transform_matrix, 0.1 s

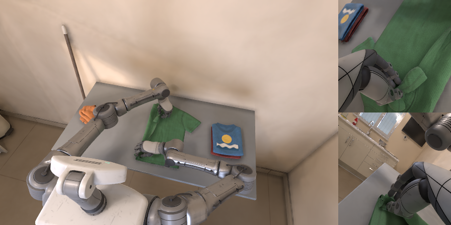R 427 15 33, -1 51 -86, -3 86 51, 11, tips 16 36 135, 25 63 135, 7 64 135, -11 63 132. L 730 -35 37, 14 30 -94, 38 86 33, 11, tips 16 -36 135, 25 -63 135, 7 -64 136, -11 -64 131. Base. Camera -61 -253 1104, 60 13 -79, 22 -97 1
right matrix: -1.000 -0.029 -0.012 0.427 -0.031 0.860 0.510 0.015 -0.005 0.510 -0.860 0.033; gripper: 0.011; thumb: 0.016 0.036 0.135; index: 0.025 0.063 0.135; middle: 0.007 0.064 0.135; ring: -0.011 0.063 0.132
left matrix: -0.915 0.379 0.139 0.730 0.404 0.863 0.304 -0.035 -0.005 0.334 -0.942 0.037; gripper: 0.011; thumb: 0.016 -0.036 0.135; index: 0.025 -0.063 0.135; middle: 0.007 -0.064 0.136; ring: -0.011 -0.064 0.131
base: 0.000 0.000 0.000

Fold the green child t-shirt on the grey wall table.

right matrix: -1.000 -0.027 -0.016 0.426 -0.031 0.869 0.494 0.012 0.000 0.495 -0.869 0.034; gripper: 0.018; thumb: 0.015 0.032 0.135; index: 0.025 0.068 0.135; middle: 0.007 0.069 0.135; ring: -0.011 0.069 0.132
left matrix: -0.918 0.374 0.130 0.728 0.396 0.869 0.296 -0.037 -0.002 0.323 -0.946 0.037; gripper: 0.015; thumb: 0.016 -0.034 0.134; index: 0.024 -0.067 0.135; middle: 0.007 -0.068 0.136; ring: -0.011 -0.068 0.131
